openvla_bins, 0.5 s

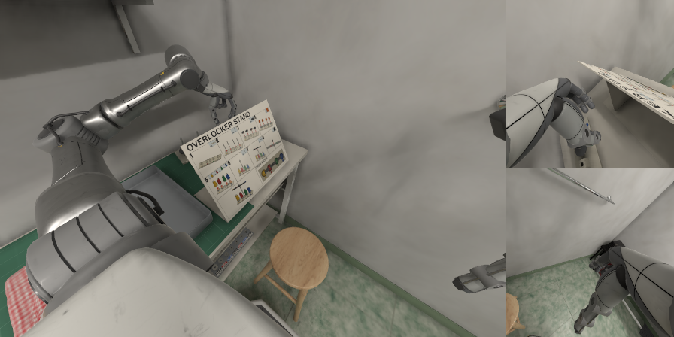R 312 132 196, 0 71 70, 99 7 -7, 104, tips 9 -10 133, 25 112 135, 7 113 135, -11 113 131. L -113 -199 671, 0 70 71, -78 45 -44, 47, tips 13 -19 134, 26 -82 136, 7 -82 135, -11 -44 71. Base. Camera 553, 0 -71 -70

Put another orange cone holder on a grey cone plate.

128 128 128 128 128 128 255 128 128 128 128 128 128 128 128 128 128 128 128 109 130 117 126 139 137 115 128 128 128 128 128 128 128 128 128 128 128 128 128 128 128
